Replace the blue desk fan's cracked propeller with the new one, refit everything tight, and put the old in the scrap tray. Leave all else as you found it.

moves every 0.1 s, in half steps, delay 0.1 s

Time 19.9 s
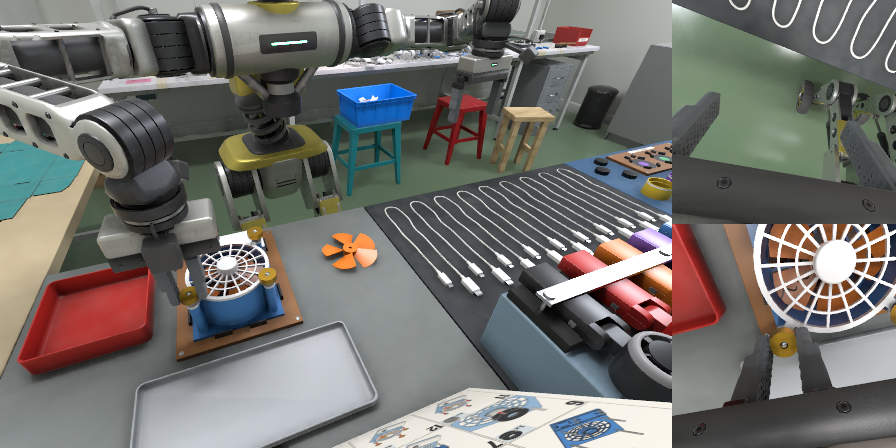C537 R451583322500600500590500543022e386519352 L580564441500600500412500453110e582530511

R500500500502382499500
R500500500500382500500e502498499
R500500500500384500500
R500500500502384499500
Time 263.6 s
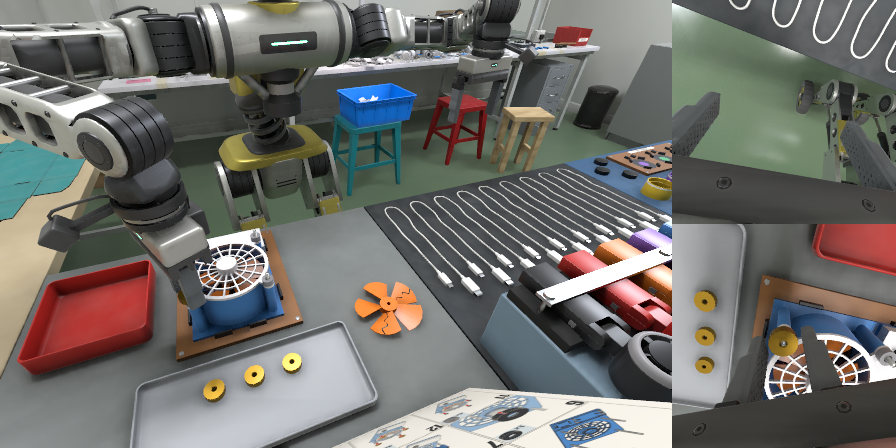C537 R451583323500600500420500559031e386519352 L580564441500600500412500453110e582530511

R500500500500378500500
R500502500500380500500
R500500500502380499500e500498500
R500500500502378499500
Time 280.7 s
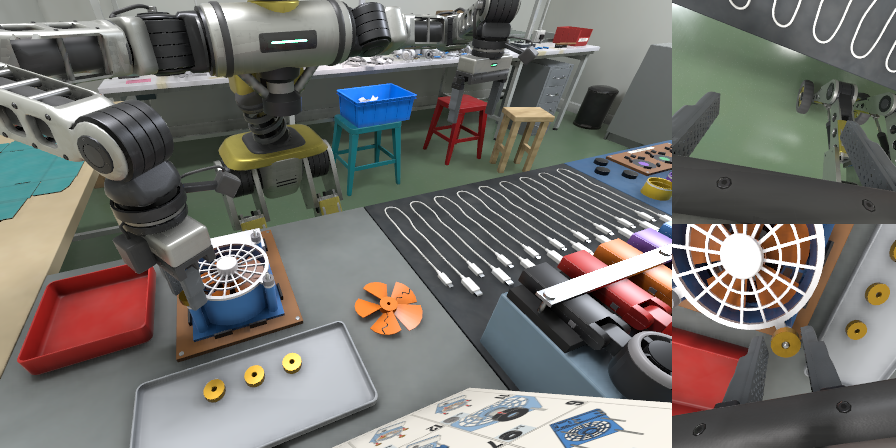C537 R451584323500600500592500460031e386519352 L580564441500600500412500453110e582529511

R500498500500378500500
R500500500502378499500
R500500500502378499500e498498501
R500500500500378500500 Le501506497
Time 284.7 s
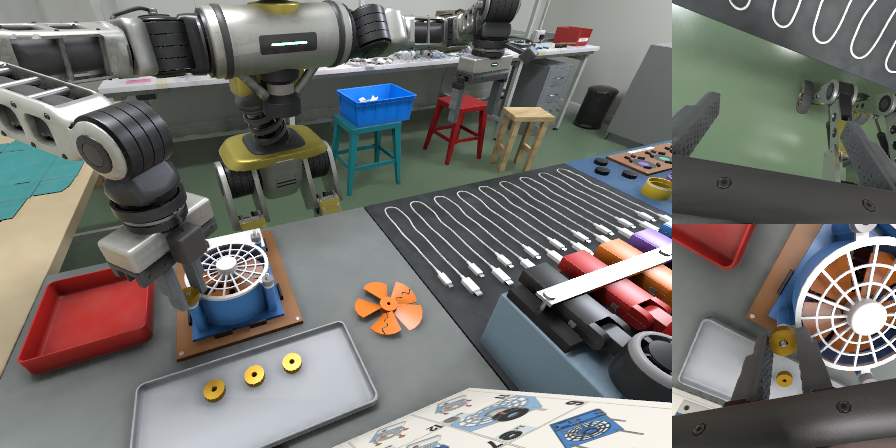C537 R452584322501600500551500586022e386518352 L580564441500600500412500453110e582530510

R497500503501618502500
R497500503501614502500
R498500505501600502500
R498500505501584502500
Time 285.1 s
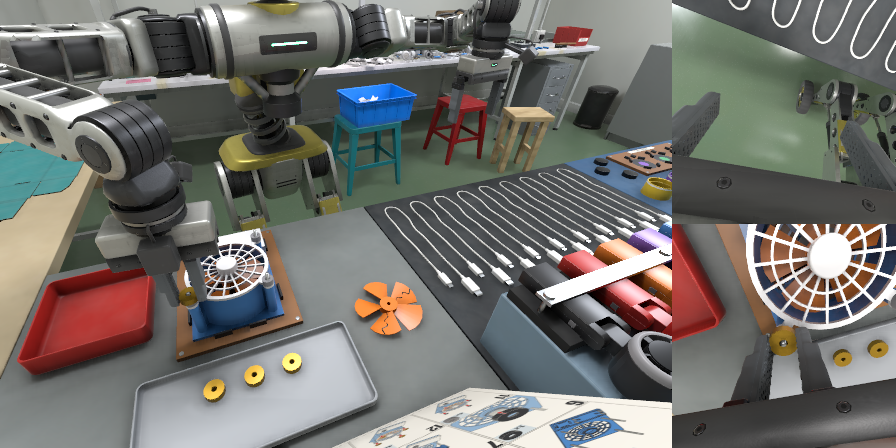C537 R451584322501600499598499518022e386519353 L580564441500600500412500453110e582530510

R500500504501578502500e504496498
R500500504503576501500
R500500504503576501500
R500500504503578501500
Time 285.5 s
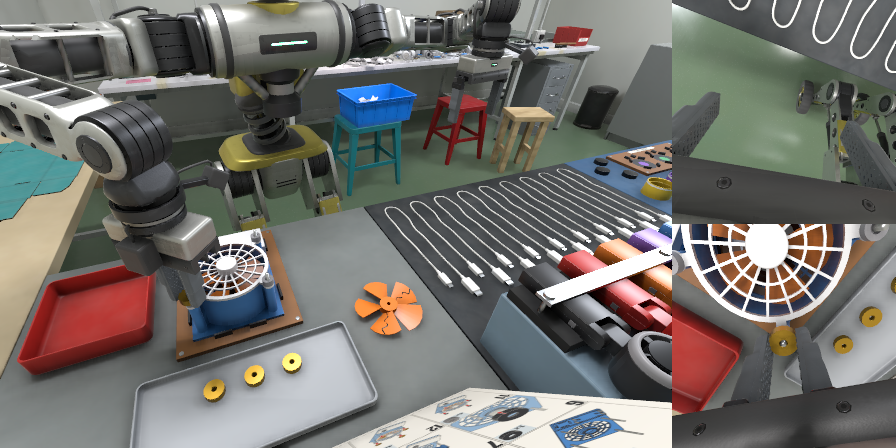C537 R451584322500600499592499460022e386519353 L580564441500600500412500453110e582530510

R500500504501578502500e502496499
R502500504500574500500
R502500504500548500500
hold
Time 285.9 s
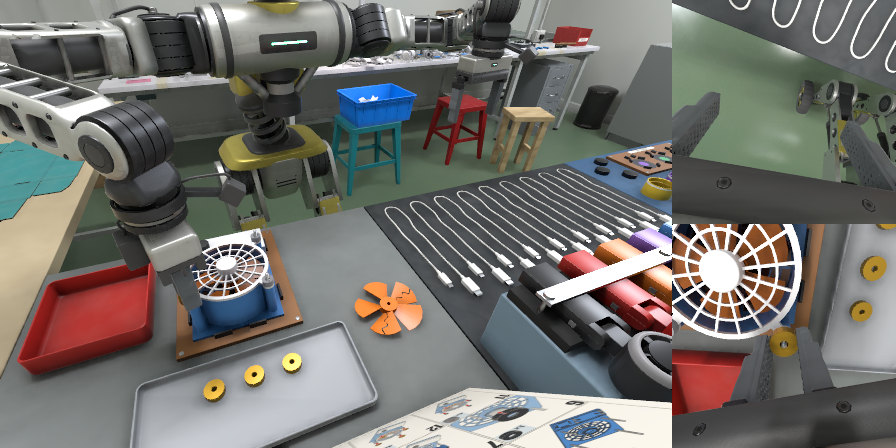C537 R451584322500600499558500418024e386519352 L580564441500600500412500453110e582530511

hold
hold
R498500501502502499514
R498500501502502499512
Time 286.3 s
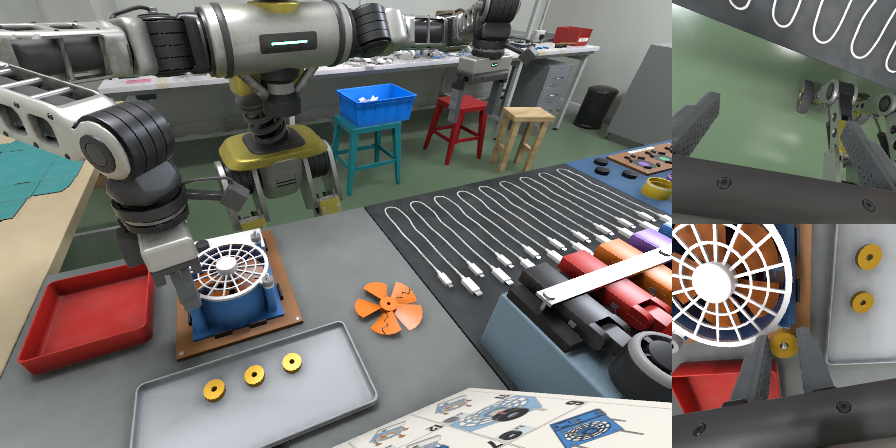C537 R452584323500600499552499414023e386519352 L580564441500600500412500453110e582530511

R500500500500502500500
R500500500
R500490500500478500500
R500474500500436500500
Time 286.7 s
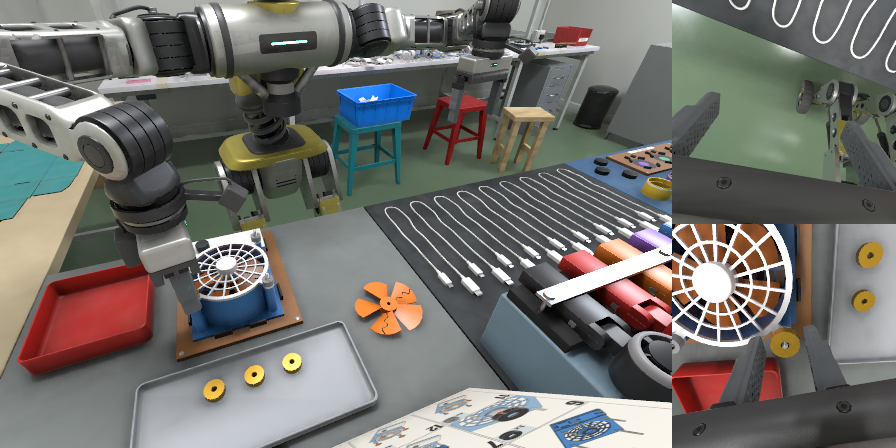C537 R451584323500600500551500414035e386519352 L580564441500600500412500453110e582530511

R512468492500408500500e513488494
R531476477500398500500e535488484
R551490462500396500500e557490476
R564504451500396500500
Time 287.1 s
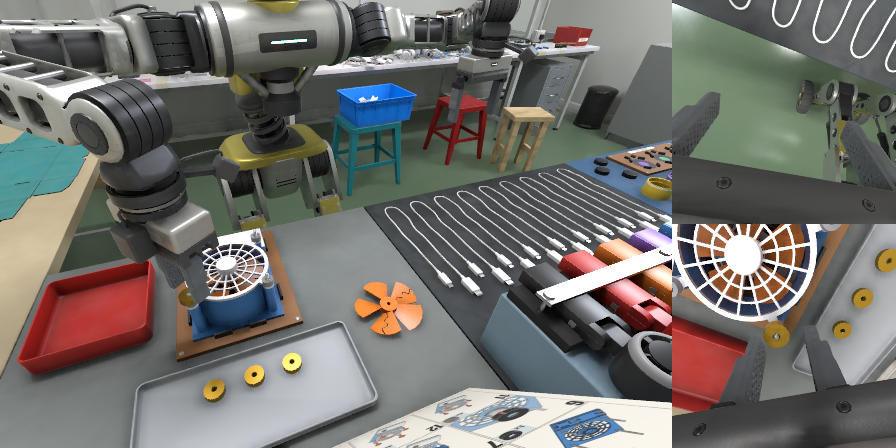C537 R454579320500600500590500456035e389517351 L580564441500600500412500453110e582529511

R569518449500398500500
R566536451500398500500
R554554458500398500500
R537568470499396498500
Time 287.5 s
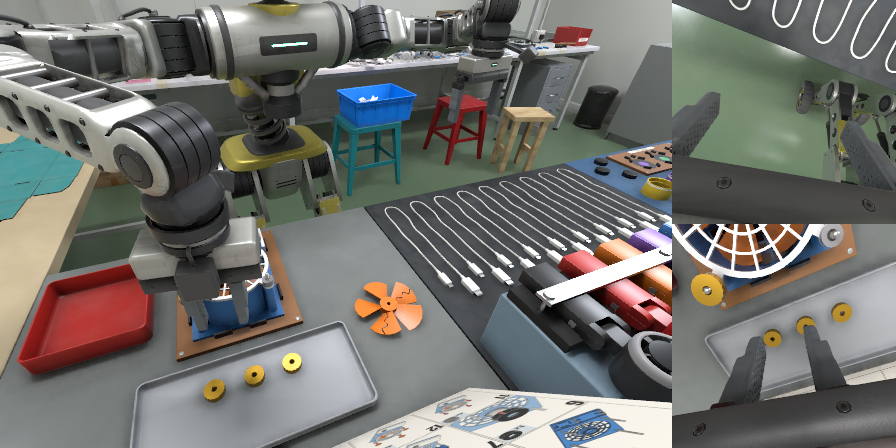C537 R468582310500600500595500530035e406519345 L580564441500600500412500453110e582530510

R521568484499396498500
R510554493499396498500
R504534498499420498500
R499516498500460500500
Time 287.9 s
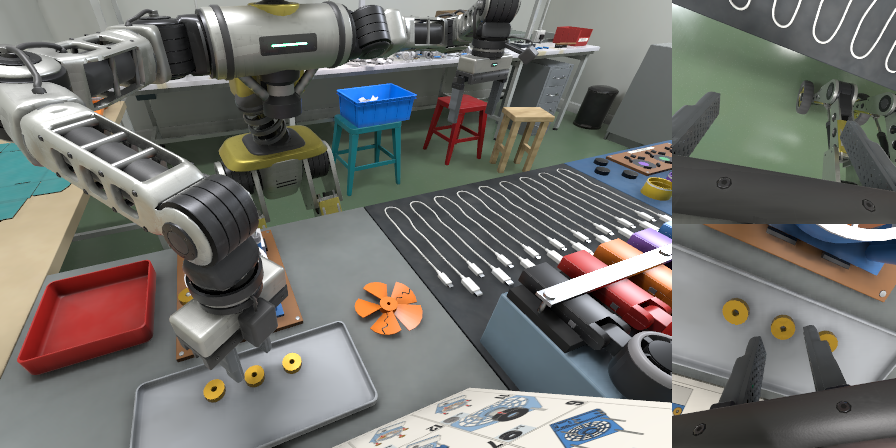C537 R474595306500600500548500588035e414526344 L580564441500600500412500453110e582530510

hold
R500500500
hold
R500504500
R500516500
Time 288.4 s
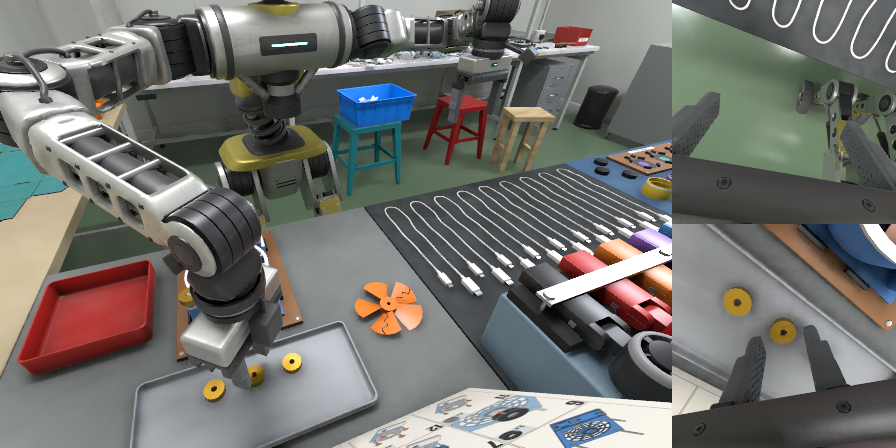C537 R474597306500600500532500595035e415527344 L580564441500600500412500453110e582530510

R500526500
R498530501
R500524500
hold
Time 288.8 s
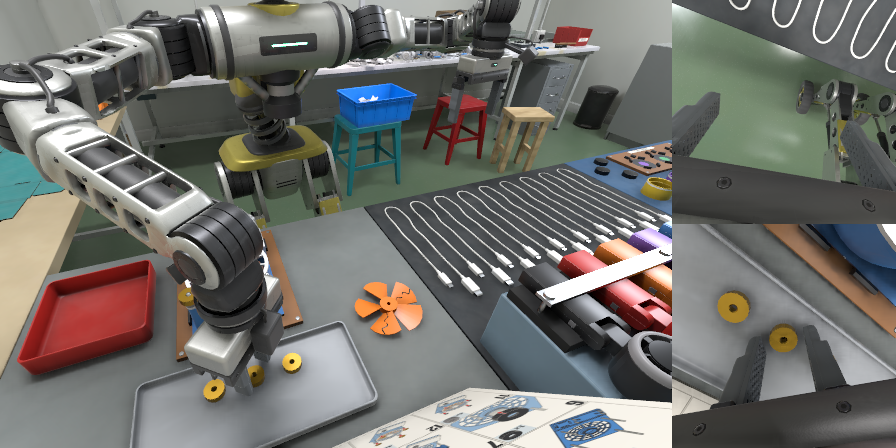C537 R473602306500600500532500595035e415529344 L580564441500600500412500453110e582530510

hold
R500500500
hold
R500500500500500500464
hold
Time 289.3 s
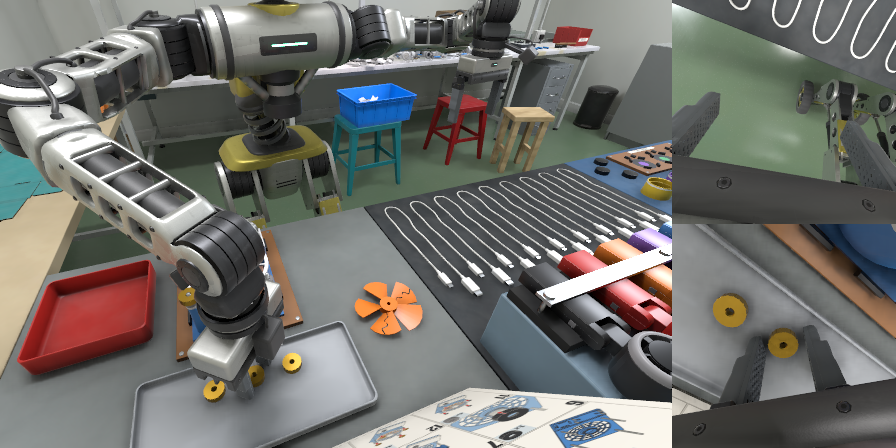C537 R474603306500600500532500595034e416530344 L580564441500600500412500453110e582530510

hold
hold
R500486500500494500500
R498464501500484500500e495478498
R498444505499458498500e487466499 Le499498503
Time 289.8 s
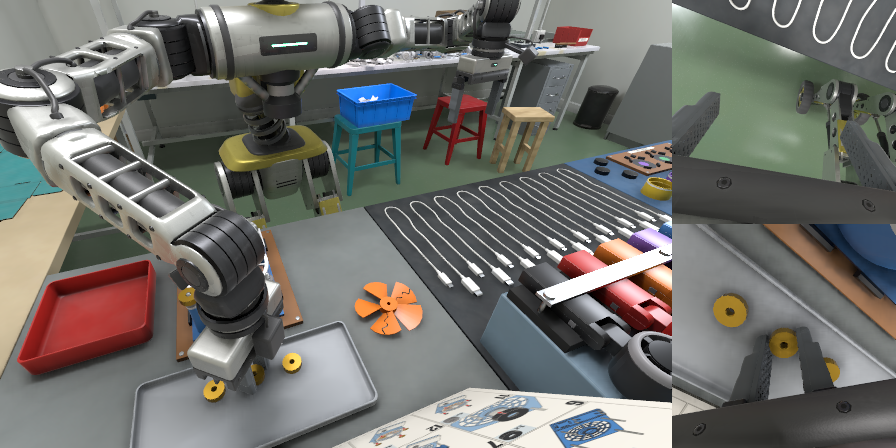C537 R473602306500600500531500595023e415530344 L580564441500600500412500453110e582530510

R498432514500422500500
R497430528500400500500
R494442545503392501500
R491450557502390499500
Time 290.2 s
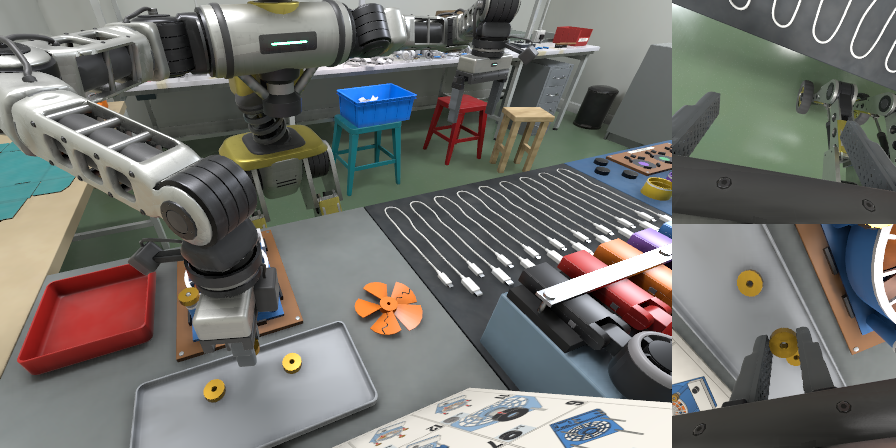C537 R473589309500600499481501598023e411523344 L580564441500600500412500453110e582530510

R488460567502390499500
R489470573500390500500
R491480577501390502500e471484509
R489486577503390501500
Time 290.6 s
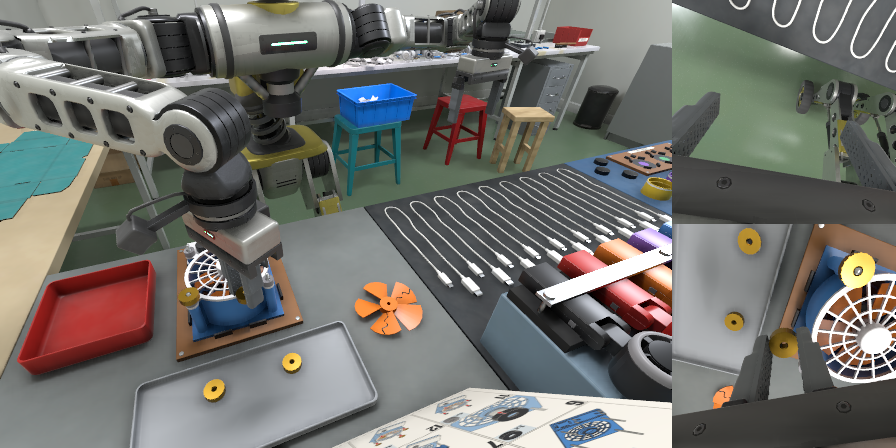C537 R471580322500600499415501553023e403519346 L580564441500600500412500453110e582530510

R489490577503392501500
R487494578502392499500
R488498580502390499500
R490502575501390502500e486496504
